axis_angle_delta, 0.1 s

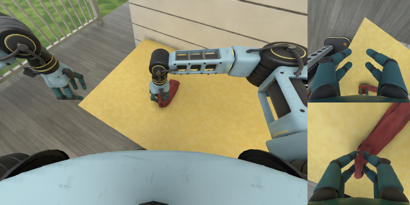R 402 -27 861, 0 -4 -100, 16 -99 3, 2, tips 19 -8 132, 19 11 132, -19 10 132, -19 -10 133. L 362 308 970, 0 0 -100, 100 0 0, 32, tips 18 25 131, 19 -24 131, -19 -24 131, -19 24 131. Base. Head 0 62. Camera 118 1 1343, 47 0 -88, 0 -100 0

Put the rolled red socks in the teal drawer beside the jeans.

right position: 0.1 -0.4 0.7; rotation: 0.95 0.19 0.26 10.5; gripper: 0.0; thumb: 0.0 1.4 -0.7; index: 0.0 -2.0 -1.0; middle: 0.0 -2.1 -1.0; ring: 0.0 2.0 -1.0
left position: 0.0 0.0 0.0; rotation: 0.96 -0.29 0.00 0.1; gripper: 3.3; thumb: 0.0 -0.1 0.0; index: 0.0 0.0 0.0; middle: 0.0 0.0 0.0; ring: 0.0 0.0 0.1
base: 0.0 0.0 0.0
